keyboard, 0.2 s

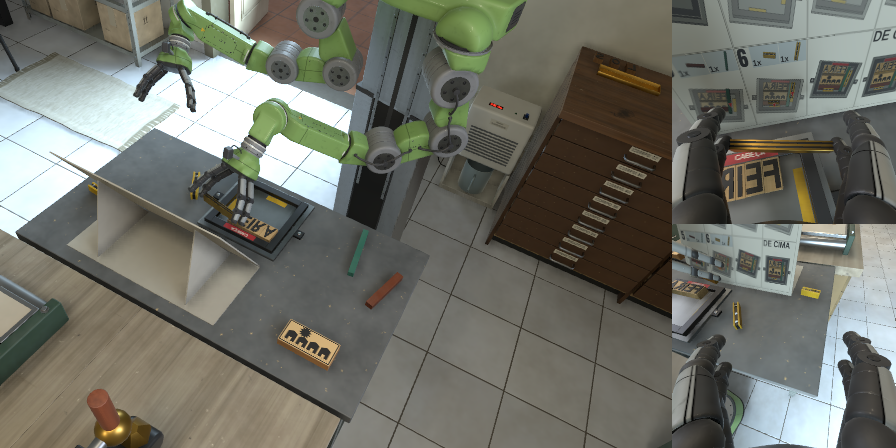R -360 870 1186, -12 61 -79, -99 0 15, 126, tips 18 -74 147, 18 74 147, -18 74 146, -18 -74 147. L -166 913 851, -45 66 -60, -78 3 62, 126, tips 18 74 147, 18 -74 147, -18 -72 147, -18 67 149. Base. Camera 1007, 10 74 67, 99 -14 0

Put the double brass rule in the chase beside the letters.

R> d1 r1 w3 L> d1 r1 w2 B -32 -22 5.1
